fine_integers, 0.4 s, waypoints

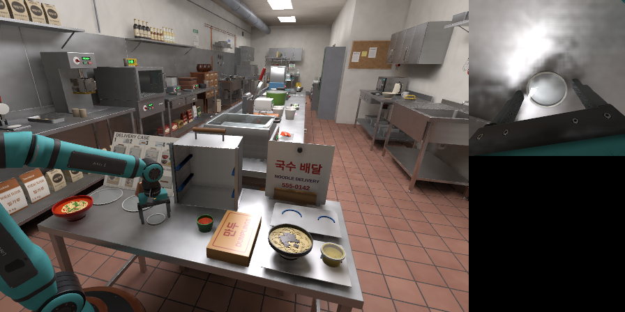R 339 -259 13, 0 0 -100, -50 87 0, 96. Base. Camera -495 -644 634, 93 6 -36, 6 -100 1
33941,-25900,1300,8053,-30352,8,9645,0,0,0

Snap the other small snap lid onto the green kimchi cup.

33998,-25897,1313,8048,-30333,-13,6549,0,0,0
